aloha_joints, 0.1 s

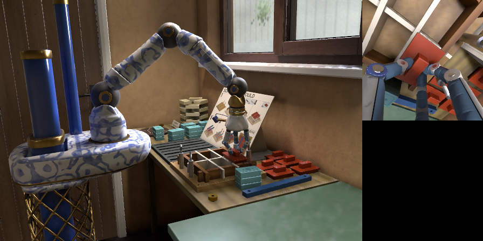R joints 7 45 -26 95 33 49 -56, 524 -186 81, 4 10 -99, 99 13 5, 14, tips 0 -26 147, 4 6 146, -11 5 144. Torso joints 541. Base. Camera -78 -1224 468, 33 92 -21, 94 -35 -4
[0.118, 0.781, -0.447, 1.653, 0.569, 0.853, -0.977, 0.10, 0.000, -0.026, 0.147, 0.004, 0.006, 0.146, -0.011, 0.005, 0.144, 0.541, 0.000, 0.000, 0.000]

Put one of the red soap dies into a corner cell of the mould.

[0.120, 0.796, -0.442, 1.653, 0.572, 0.836, -0.979, 0.00, 0.000, -0.008, 0.139, -0.001, -0.009, 0.139, -0.010, -0.002, 0.142, 0.542, 0.000, 0.000, 0.000]
